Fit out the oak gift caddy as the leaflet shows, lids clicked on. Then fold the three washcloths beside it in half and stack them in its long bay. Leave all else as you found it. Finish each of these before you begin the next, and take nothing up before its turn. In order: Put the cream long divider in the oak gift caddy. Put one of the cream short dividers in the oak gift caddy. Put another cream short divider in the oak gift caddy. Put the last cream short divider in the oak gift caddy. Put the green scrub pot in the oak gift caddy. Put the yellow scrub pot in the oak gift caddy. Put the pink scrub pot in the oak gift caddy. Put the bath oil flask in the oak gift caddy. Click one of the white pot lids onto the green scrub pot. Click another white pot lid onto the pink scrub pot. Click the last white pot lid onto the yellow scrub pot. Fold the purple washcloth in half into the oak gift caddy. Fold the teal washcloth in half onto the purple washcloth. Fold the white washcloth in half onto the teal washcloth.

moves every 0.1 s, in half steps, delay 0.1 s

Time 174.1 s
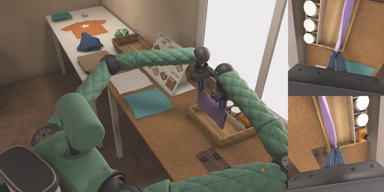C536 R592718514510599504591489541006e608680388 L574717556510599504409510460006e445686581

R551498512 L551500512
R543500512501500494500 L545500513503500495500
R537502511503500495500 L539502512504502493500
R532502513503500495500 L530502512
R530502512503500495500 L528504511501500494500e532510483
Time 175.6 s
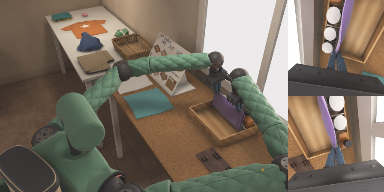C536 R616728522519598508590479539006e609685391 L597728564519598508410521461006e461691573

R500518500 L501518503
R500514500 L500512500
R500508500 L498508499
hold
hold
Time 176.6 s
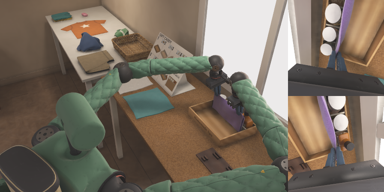C536 R617732522519598508590479539006e610688391 L598732565519598508410521461006e462695573

hold
hold
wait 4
R496500498 L496502500
R495504497 L494506499
R491510495 L492512498
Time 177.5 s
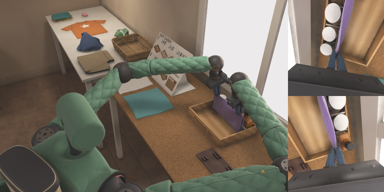C536 R616733522519598508590479539006e610688391 L598733565519598508410521461006e462695573

R487514495 L489516496e505514498
R483516493e501506507 L483518493
R480516491 L480516491
R478514490 L478514490
R478518490 L478516490
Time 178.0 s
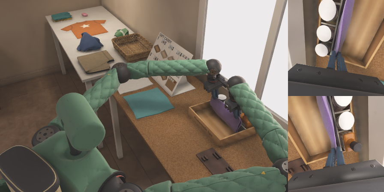C536 R613737520519598508590479539006e610689389 L595738563519598508410521461006e459696575

R479518493 L479516493
R479516493 L479518493
R479516493 L479516493
R480516491 L480516491
R478516490 L478516490
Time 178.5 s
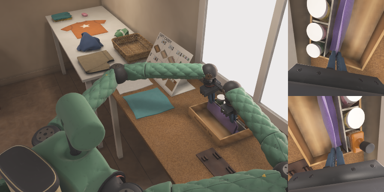C536 R608743518519598508590479539006e611691388 L590743561519598508410521461006e455699579

R480516491 L478518490
R479516493 L479516493
R479516493 L480516491
R478516490 L480516491e495516504
R478516490 L478516490e495514504
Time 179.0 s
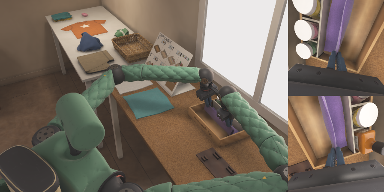C536 R603748516519598508590479539006e611693387 L585748559519598508410521461006e451702581

R478516490 L477516492e495514504
R479516493 L478516490
R479516493 L479516493
R479516493 L479516493
R480518491 L479518493
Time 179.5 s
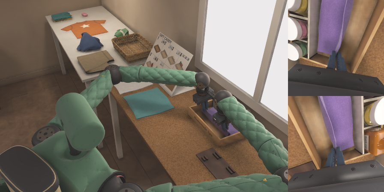C536 R599753514519598508590479539006e612695385 L580753557519598508410521461006e447703583

R478518490e501506507 L478518490
R478516490 L480516491
R479514493 L480516491
R481514494 L482514492
R483512493 L483512493
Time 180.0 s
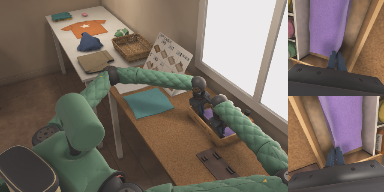C536 R594758512519598508590479539006e612696384 L575758555519598508410521461006e443706585

R487508495 L487508495
R490504497 L490506497
R494500499
L496498498
R496498498
hold
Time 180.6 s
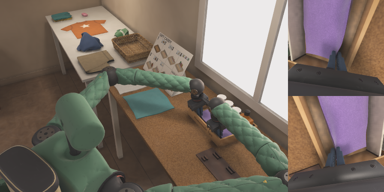C536 R592760511519598508590479539006e612697384 L573761554519598508410521461006e441708586

hold
hold
R497496501500500500510 L496498500500498500510
hold
hold
L498496499
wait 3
R498492499 L497492501
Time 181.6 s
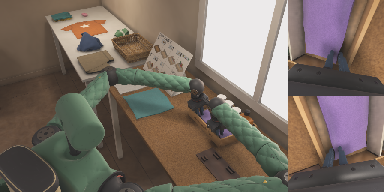C536 R592760511519598508590479539016e612697384 L573761554519598508410521461016e442708586

R496488498 L496486500
R496482498 L494480499
R494478499 L495476497500502500500e506496497
R494472499 L494474499e506494497
R494468499 L494470499e506492497
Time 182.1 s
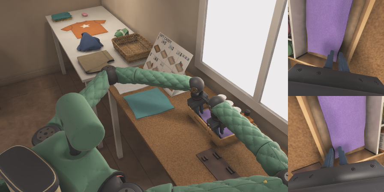C536 R591757511519598508590479539016e612696384 L573757554519598508410521461016e441706587

R494456499 L494458499e505486496
R492442498499500502506 L492440498500500500506
R489436496496500507500 L489432496496500507500
R487432495494500515512e496480516 L487430495493500512512
R487440495493502517500 L487440495493500517500
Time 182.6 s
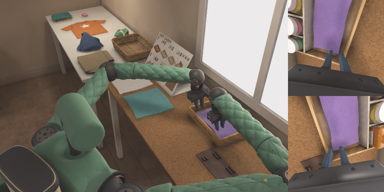C536 R590744510516598507590483539028e611692384 L571744553516598506410517461028e441700586

R487446495494502515500 L487448495493500517500
R488460498493500512500 L489460496495500513500
R491470500495500509500 L490470497496500507500
R492482498 L494482499498500504500
R496490498499500502503 L496492500499500502503
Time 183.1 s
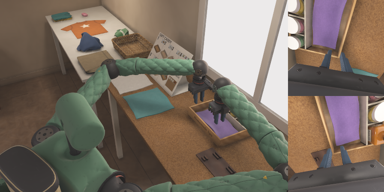C536 R588734509505600502592495539028e610688385 L569734552505600502408506461028e444694583

hold
L496498498
hold
hold
hold
R480496503 L482496504
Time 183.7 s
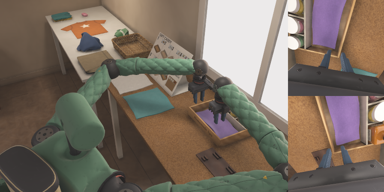C536 R588734509504600502592496539031e610688385 L569734552505600501408505461031e444694583

R462498507 L464496508e481504510
R440498513e497494535 L442496514499500502500e463504518
R427496517499500502500e496490544 L428496519e452506521
R413496521e496492553 L417498523499502502500e440512526
R406498521498502504500e495494559 L410498523498502504500e433512527
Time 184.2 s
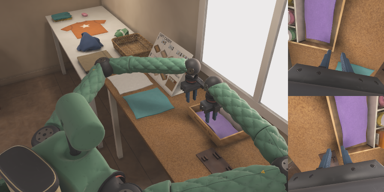C536 R575734512504600501592496539031e610686390 L557734555504600501408504461031e435693587

R403498522e493494562 L407500524
R409498525500502504500e489492565 L410498526500500504500
R407500531 L412500531500502504500
R413502539 L415502538
R417506548499500502500 L417506550e427520517
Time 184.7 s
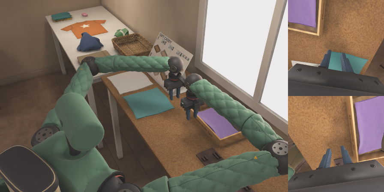C536 R552734519501600501592499538031e607682404 L534734563501600501407501462031e414695594

R422508555499500502504 L421506557499500502503e429518513
R430508562 L430508562e435516510
R434510566500500500506 L437510566499500502503e436520508
R441512570 L443510571e444520506
R443514574502500501508 L443512574e443522505
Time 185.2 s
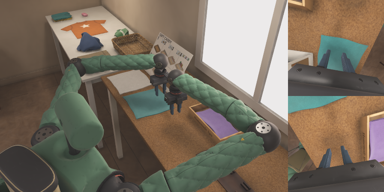C536 R533737535501600500593500538031e601680426 L516737579500600500407500462036e393698597

R448512574502500501500 L445514575e448522503
R446514573 L448514574500500500505e453520502
R446514573 L448512574e456522501
R448514574500500500505 L449512572e457516499
R449514572 L448512574
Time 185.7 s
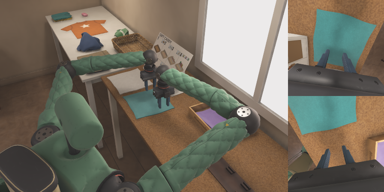C536 R519741555500600499592500538044e591681449 L501741599500600499407500462041e377702598

R449516572e448514581 L449514572502500501504
R454528563503500499500 L454528563
R463542550 L463540550
R479554530 L479552530
R491556513 L491556511
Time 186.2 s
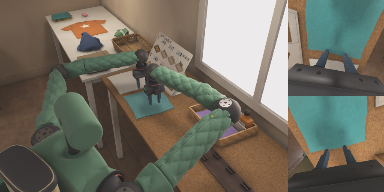C536 R507750572501600499593500538044e580684467 L490749616500600500407500462045e366706597

R499554502 L497554501e504522502
R499546497e497530514 L498546499
R499534497 L499532497
R497522496 L499524497
R497514496 L499512497
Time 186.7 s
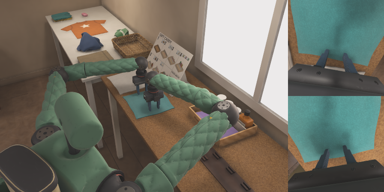C536 R507762573501600500593499538044e579690471 L489762617500600500407500462045e364711597

hold
hold
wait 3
R502498496 L502496496
R505498496 L505496496
hold
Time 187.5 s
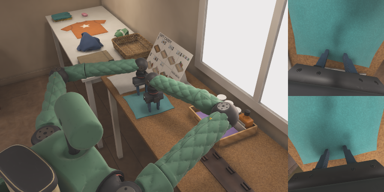C536 R507764573501600500592499538044e579692471 L489763617500600500407500462045e364712597

hold
hold
L499498497
R502500496 L500500496
R502502496 L500502496
R500504496 L499502497
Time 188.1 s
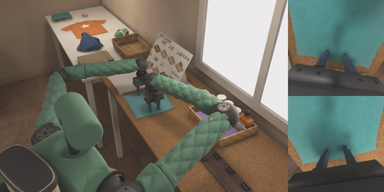C536 R507764573501600500592500538044e580692470 L490764617500600500407500462045e365712597

L499504497
hold
R502504496
hold
R502504496500500500496 L501502498500500500494
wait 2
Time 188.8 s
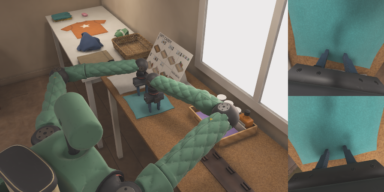C536 R507764573500600500593500538044e580692470 L490764617500600500407500462045e365712597

hold
R500502496500500500493 L499502497500500500494
hold
hold
hold
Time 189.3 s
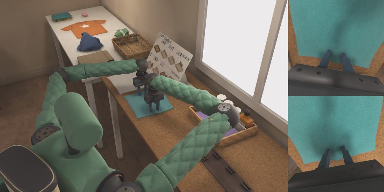C536 R507764573500600501593500538034e580693470 L490764617500600500407500462035e365712597

R499498497 L499496497
hold
hold
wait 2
R502490496500500500490 L499490497500500500490
R502482496500500500490 L499482497500500500490
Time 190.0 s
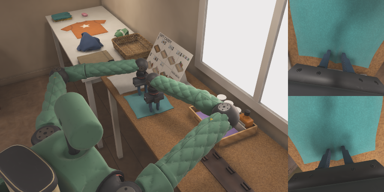C536 R507764573500600500593500538034e580692470 L490764617500600500407500462034e364712597

R499470497502500501490 L500470496500500500490
R499460497502500501476 L500460496500500500476
R499454497 L500452496
R499452497 L501450498
R499452497e490482506 L501450498
